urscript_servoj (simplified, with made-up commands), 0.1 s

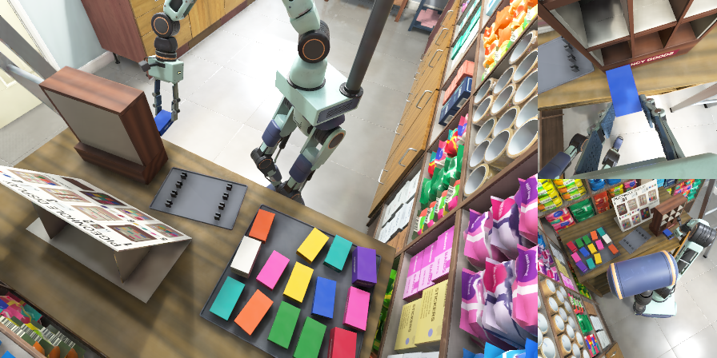R joints 38 32 16 108 20 32 -78, 542 -133 963, 30 22 -93, 60 -80 0, 52. Torso joints 397. Base. Camera 669 684 1656, -35 -46 -82, -85 52 7
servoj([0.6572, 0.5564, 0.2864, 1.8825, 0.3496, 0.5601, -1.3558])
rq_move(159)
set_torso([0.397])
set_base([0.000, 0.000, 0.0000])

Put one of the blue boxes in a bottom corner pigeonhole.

servoj([0.6203, 0.5605, 0.2585, 1.8665, 0.3669, 0.5670, -1.3548])
rq_move(162)
set_base([0.000, 0.000, -0.0001])
